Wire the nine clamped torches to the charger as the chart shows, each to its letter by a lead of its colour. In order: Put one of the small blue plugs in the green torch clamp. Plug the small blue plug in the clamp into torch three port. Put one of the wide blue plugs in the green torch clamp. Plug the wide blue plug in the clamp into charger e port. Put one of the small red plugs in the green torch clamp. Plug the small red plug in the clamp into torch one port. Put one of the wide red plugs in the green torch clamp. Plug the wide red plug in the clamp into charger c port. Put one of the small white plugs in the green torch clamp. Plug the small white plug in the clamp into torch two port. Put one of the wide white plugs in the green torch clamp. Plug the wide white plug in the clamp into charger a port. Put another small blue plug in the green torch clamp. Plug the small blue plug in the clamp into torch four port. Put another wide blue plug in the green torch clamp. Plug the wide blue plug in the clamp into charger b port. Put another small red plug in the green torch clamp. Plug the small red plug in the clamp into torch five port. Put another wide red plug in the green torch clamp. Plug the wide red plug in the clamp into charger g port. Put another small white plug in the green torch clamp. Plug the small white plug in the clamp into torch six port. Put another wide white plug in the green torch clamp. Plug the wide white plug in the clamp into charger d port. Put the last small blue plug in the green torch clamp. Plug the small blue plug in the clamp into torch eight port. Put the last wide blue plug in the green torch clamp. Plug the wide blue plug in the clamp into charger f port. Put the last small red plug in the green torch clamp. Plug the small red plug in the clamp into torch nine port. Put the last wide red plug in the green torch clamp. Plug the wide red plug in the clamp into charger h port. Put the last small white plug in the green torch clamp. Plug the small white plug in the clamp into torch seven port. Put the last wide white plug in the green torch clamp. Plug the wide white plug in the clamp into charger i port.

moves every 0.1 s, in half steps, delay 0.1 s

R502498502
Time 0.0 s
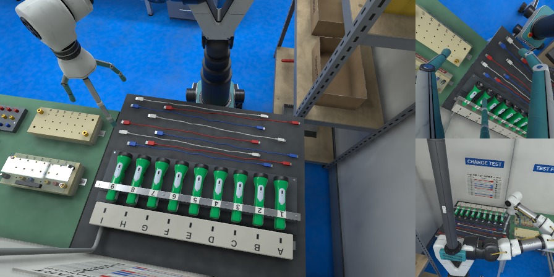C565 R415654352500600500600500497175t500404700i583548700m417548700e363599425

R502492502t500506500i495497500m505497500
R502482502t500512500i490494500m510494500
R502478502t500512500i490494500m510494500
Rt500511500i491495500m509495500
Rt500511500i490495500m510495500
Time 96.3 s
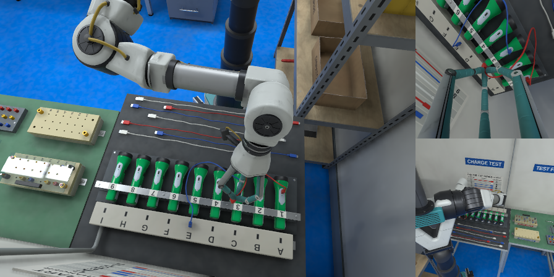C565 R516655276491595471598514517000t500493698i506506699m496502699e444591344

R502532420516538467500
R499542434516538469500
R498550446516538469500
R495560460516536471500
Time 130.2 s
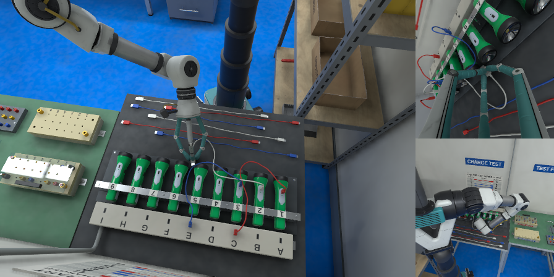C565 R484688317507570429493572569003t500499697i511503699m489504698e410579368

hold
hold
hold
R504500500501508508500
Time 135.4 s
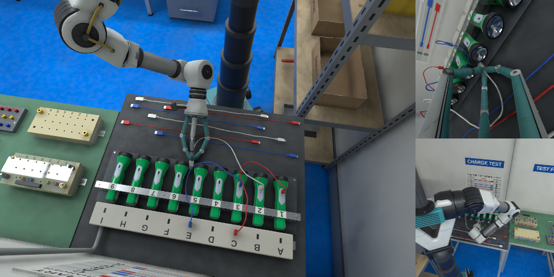C565 R483693319491553416506585553001t500491698i506503699m495502699e422597368

R503480520
R504476524
R506472526
R504470526
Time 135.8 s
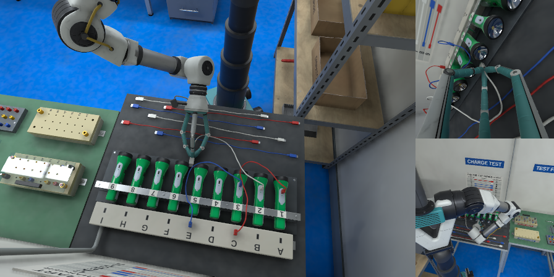C565 R484690322491554416506584553000t500492698i506503699m495502699e421597368

R506476522
Rm513493494
R502492506
hold
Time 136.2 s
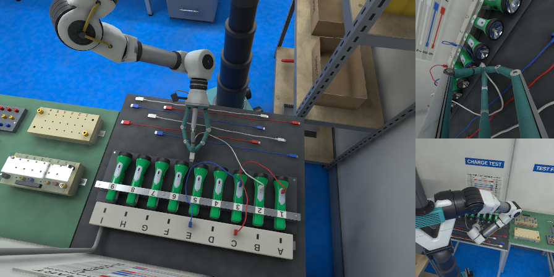C565 R484687324491554416506584553000t500492698i506503699m495502699e420596369

hold
R512470527506508494500
R526440550511518485500e494492500
R542414557516526479500
R553402542518532477500
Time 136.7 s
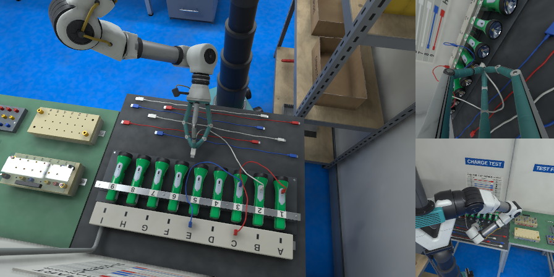C565 R486683329489557418512582556000t500492698i506503699m495502699e420596369

R563400513520534474500
R571402489520536472500
R579412462522538470500
R586426439522538470500
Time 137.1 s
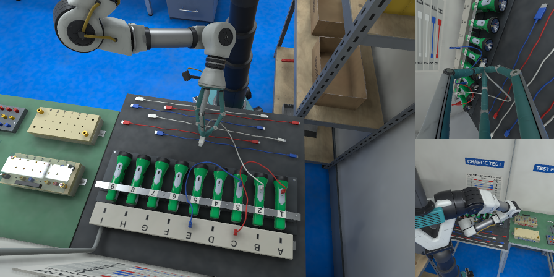C565 R495668331484567428534573560000t500492698i506503699m495502699e422596367

R590438419522538470500e556504444
R593448405522538470500
R595454397522536470500
R592456393522536470500
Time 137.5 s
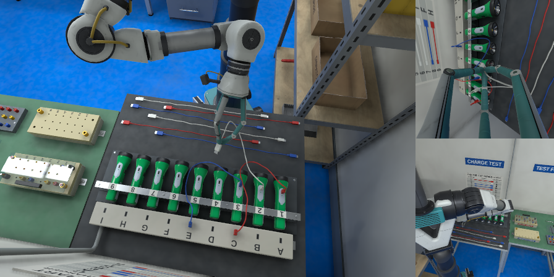C565 R508660319482578440557558558000t500492698i506503699m495502699e431598359

R592460391522536470500
R590464389522538468500
R586472385522538468500
R581478382522538468500
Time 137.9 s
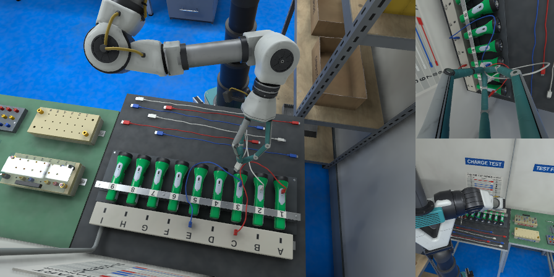C565 R523655302484587453576541551001t500492698i506503699m495502699e443599350

R577486380522536468500
R573490376522536468500
R571496376522536468500
R567498377522538468500
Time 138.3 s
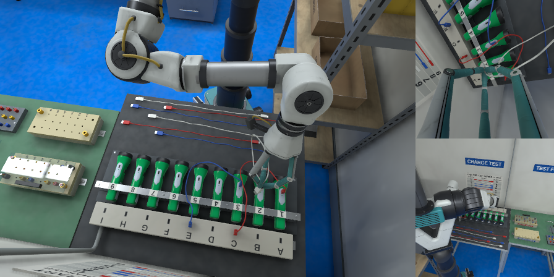C565 R535654284491594467590522538001t500492698i506503699m495502699e457599343

R563504381520538468500
R556510390520538470500
R545522402520536470500
R534532415520536470500
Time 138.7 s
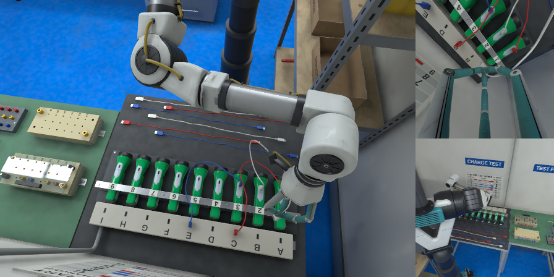C565 R545656266501598480598503519001t500492698i506503699m495502699e472596338

R523544430520536470500
R514552443518536471500
R505562458518536471500
R500562470516534473500
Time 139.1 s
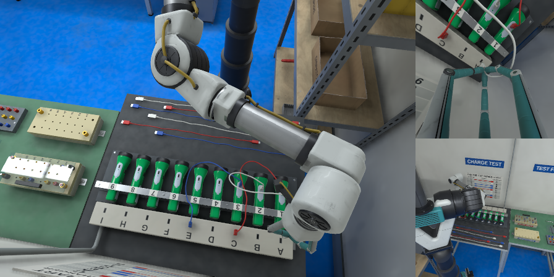C565 R550663255514599490599486499001t500492698i506503699m495502699e483594335

R497546482512526479500
hold
hold
hold
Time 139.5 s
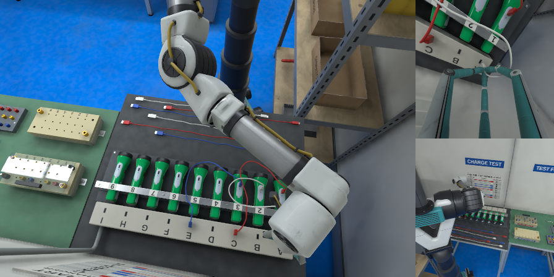C565 R550670251523597494596476485001t500492698i506503699m495502699e487595336

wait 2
R496504504500500496500
R492512505500500494500
R492512505499500492500
hold
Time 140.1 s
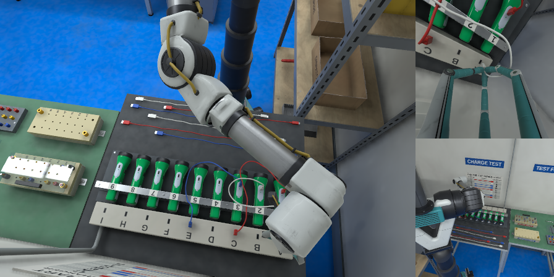C565 R550671252525597494595475485001t500492698i506503699m495502699e486595336

hold
hold
hold
hold
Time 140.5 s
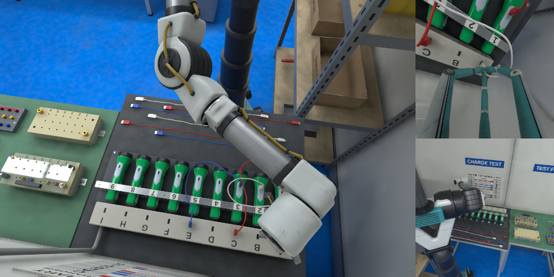C565 R549672252527596494595472485001t500492698i506503699m495502699e484596337

hold
R500498506
hold
hold
R500496504
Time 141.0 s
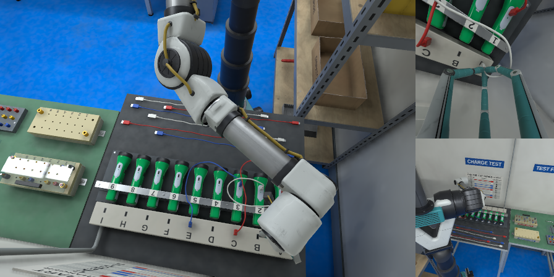C565 R549672252527596494595472485001t500492698i506503699m495502699e484596337

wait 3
R500498504
R500502504
R500506504500500502500
R502508504503500508500
R504510504503500516500
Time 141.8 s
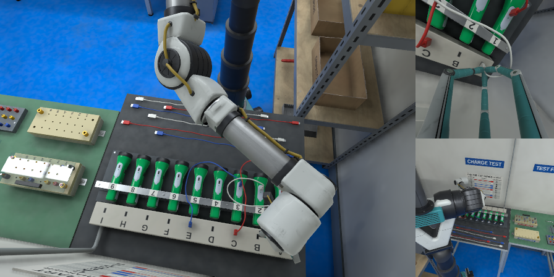C565 R549673252527596494595472485000t500492698i506503699m495502699e484597337

R506512504504500522500
R504516504504500524500
R502518504503500520500
R498520504
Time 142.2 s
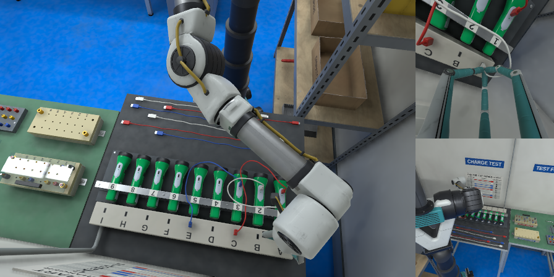C565 R550674252518598496597482485001t500492698i506503699m495503699e491594335

R494524506
R492526507
R492526507
hold
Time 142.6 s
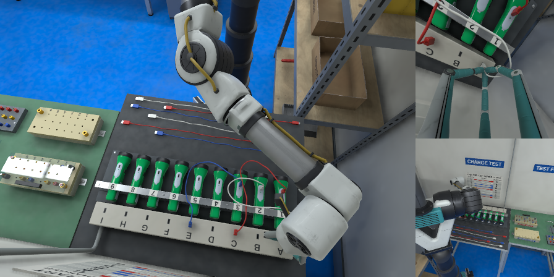C565 R550674252514599496598485485001t500492698i506504698m496503699e495592335

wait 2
R494518506t500505498i489493496m512493496
R492516507i490494496m511493496
R494508506t500504499i490494497m510494497
R496498504i491495497
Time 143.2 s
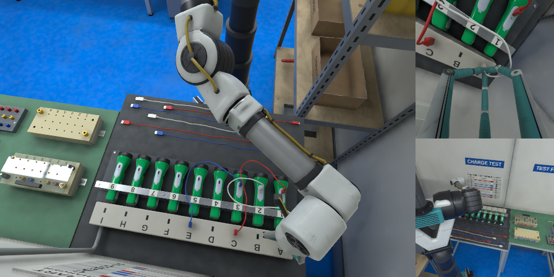C565 R550675252514599496598486485001t500492698i506503698m496503698e496592335

R498496504t500502500i495497498m505496498
Rt500497501i501501500m497501500
Rt500495502i506503501m492504501
Rt500494501i506504501m491504501
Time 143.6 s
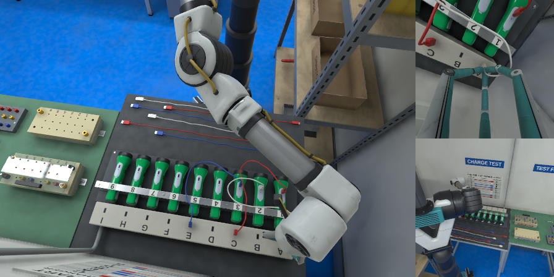C565 R549675252513599497598486484002t500491698i507504699m495503699e495592335

Ri507504501
Rt500499500i504502501m498501500
Ri501500500
R502492504t500499500i501500500m499501500
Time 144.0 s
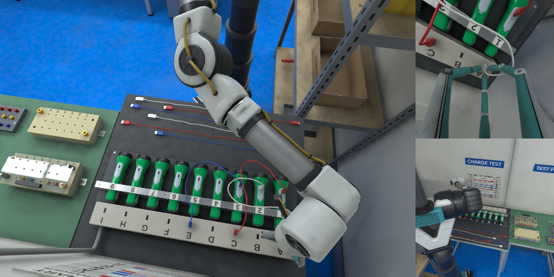C565 R549675252513599497598486484017t500485700i514508700m487507700e495592335

R498470506498500498500
R493442509494500496500t500498500i501501500m498501500e444502500
R489418517487502491500i501501500
R486408527483506487500
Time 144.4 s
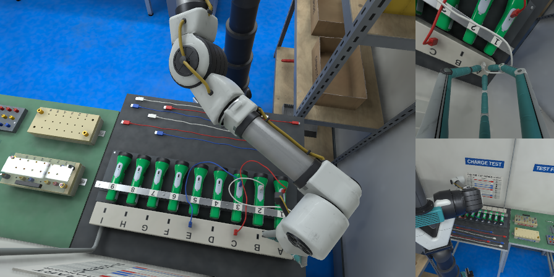C565 R549671252514599495598485484020t500483700i514508700m486508700e492593335

R494418549485512481500
R501436568490518479500
R513462591500524476500
R522482607510530473500
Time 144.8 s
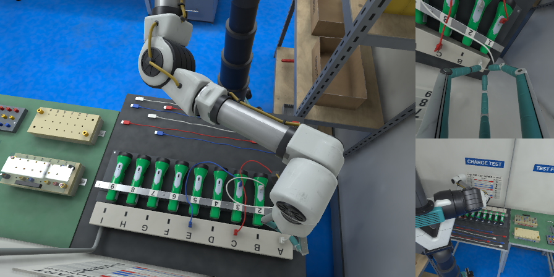C565 R549659258523596486595475480021t500483700i515508700m485508700e475598338

R529500620518534473500
R531508626522536470500
R532512630524538470500
R530514628524538470500
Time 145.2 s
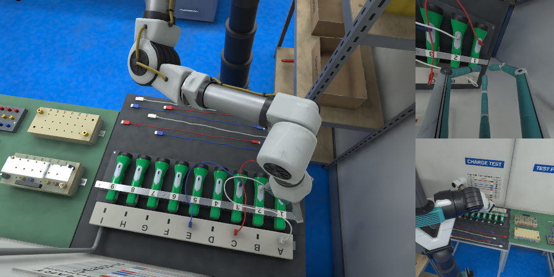C565 R554658276535593488584464461021t500483700i515508700m485508700e465607347

R530518626524538470500
R529524622524538472500
R529532614524538472500
R526540606522536472500
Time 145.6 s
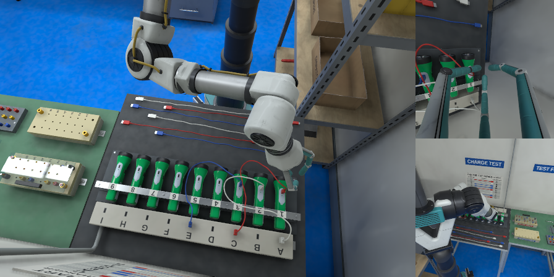C565 R559661296547588491568458440021t500483700i515508700m485508700e459617360

R524548601522536470500
R523552597522538470500
R521556591522538470500
R521558587522536472500
